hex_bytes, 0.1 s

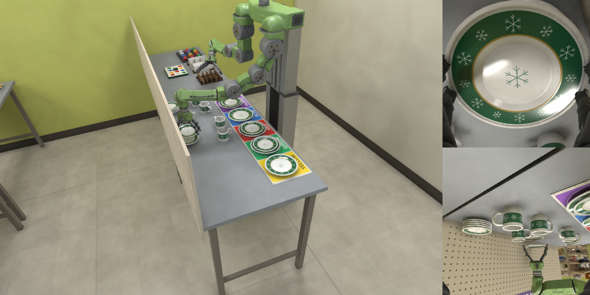R -171 945 2233, -22 74 -63, 95 0 -32, 126, tips 18 -101 127, 18 102 128, -18 102 128, -18 -102 129. L -291 1020 1524, -1 100 3, -97 -1 24, 126, tips 19 76 145, 18 -74 146, -18 -75 145, -18 76 145. Base. Camera 1919, -4 61 79, 100 7 0

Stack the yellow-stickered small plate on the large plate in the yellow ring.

8008008008008008000008008008008008008008008008008008008007B272277F7E47687960EB800800800800800800800800800800800800800800800
